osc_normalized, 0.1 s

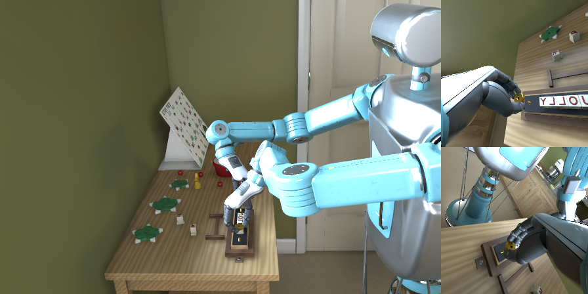R 506 -194 88, 0 0 -100, -56 83 0, 18, tips 15 28 124, 24 60 125, 7 62 125. L 506 -29 88, -1 0 -100, -82 -57 0, 18, tips 15 -30 124, 23 -64 125, 7 -62 125. Base. Camera 434 915 729, 11 -92 -38, -99 -9 -7

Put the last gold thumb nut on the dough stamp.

[0.001, 0.006, -0.040, 0.003, -0.004, 0.002, 0.93, 0.000, -0.009, 0.003, 0.003, 0.006, 0.003, 0.000, 0.006, 0.003, 0.002, -0.001, -0.039, 0.000, 0.000, 0.000, 0.94, 0.000, 0.000, 0.000, 0.000, 0.000, 0.000, 0.000, 0.000, 0.000, 0.000, 0.000, 0.000]
